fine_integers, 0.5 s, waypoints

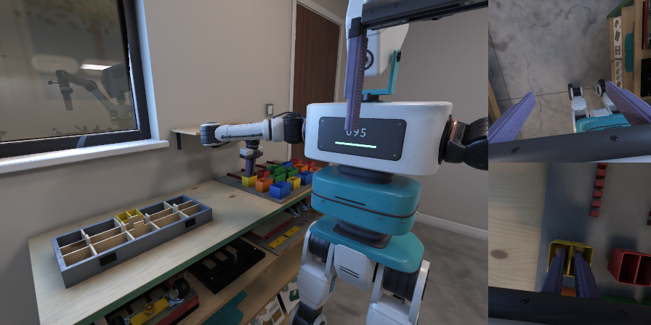R -75 -583 54, 0 -14 -99, -100 0 0, 17. L 414 150 413, 0 0 -100, 0 -100 0, 128. Base. Camera 753 197 443, -69 -68 -26, -70 72 -2
-7534,-58267,5374,21462,-21565,1484,1678,41433,15027,41302,-31415,-16,0,12800,0,0,0

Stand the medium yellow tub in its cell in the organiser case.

-7526,-58269,6301,21453,-21557,1477,0,41433,15024,41303,-31415,-16,-1,12800,-4,-1,0
